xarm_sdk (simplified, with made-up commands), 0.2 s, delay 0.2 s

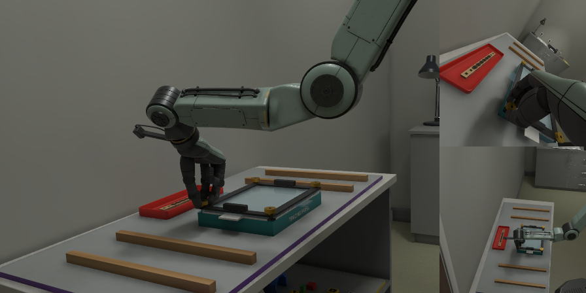R 583 -216 77, 1 0 -100, -40 -92 -1, 15, tips 19 40 148, 31 74 150, 8 74 149, -14 52 68. Base. Camera 274 880 370, 23 -96 -15, -97 -22 -6
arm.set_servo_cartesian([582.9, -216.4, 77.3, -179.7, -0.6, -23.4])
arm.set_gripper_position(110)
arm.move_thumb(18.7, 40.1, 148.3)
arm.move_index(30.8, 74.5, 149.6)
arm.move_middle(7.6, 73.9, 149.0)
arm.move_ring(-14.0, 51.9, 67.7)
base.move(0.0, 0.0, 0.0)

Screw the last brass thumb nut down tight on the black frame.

arm.set_servo_cartesian([587.3, -214.1, 76.6, -180.1, -0.1, -56.5])
arm.set_gripper_position(1)
arm.move_thumb(22.8, 55.1, 143.9)
arm.move_index(29.1, 65.8, 146.9)
arm.move_middle(7.8, 67.4, 146.6)
arm.move_ring(-13.9, 52.0, 67.7)
